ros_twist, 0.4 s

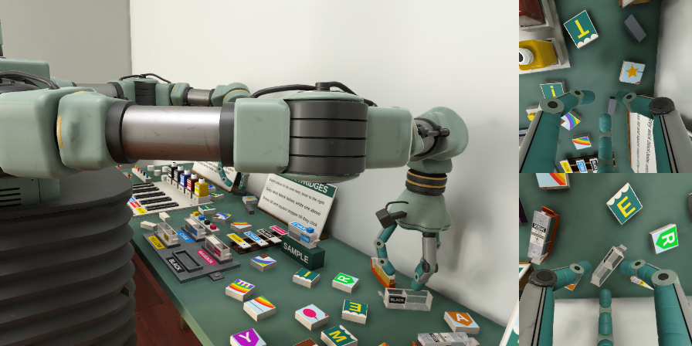R 596 -424 71, -1 0 -100, 53 85 0, 45, tips 0 -30 147, 26 15 147, -26 15 147. L 595 145 79, 8 3 -100, 92 38 8, 33, tips 0 24 147, 21 -12 146, -21 -12 146. Base. Camera 42 -746 390, 56 79 -26, 82 -56 5

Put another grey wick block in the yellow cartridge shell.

right_twist: {linear: {x: 0.022, y: 0.015, z: -0.006}, angular: {x: 0.01, y: -0.01, z: -0.11}}
right_gripper: {position: 0.044}
right_thumb: {thumb_x: 0.000, thumb_y: 0.000, thumb_z: 0.000}
right_index: {index_x: 0.000, index_y: 0.000, index_z: 0.000}
right_middle: {middle_x: 0.000, middle_y: 0.000, middle_z: 0.000}
left_twist: {linear: {x: 0.107, y: 0.162, z: -0.042}, angular: {x: 0.01, y: -0.04, z: 0.23}}
left_gripper: {position: 0.033}
left_thumb: {thumb_x: 0.000, thumb_y: 0.000, thumb_z: 0.000}
left_index: {index_x: 0.000, index_y: 0.000, index_z: 0.000}
left_middle: {middle_x: 0.000, middle_y: 0.000, middle_z: 0.000}
cmd_vel: {linear: {x: 0.000, y: 0.000}, angular: {z: 0.000}}
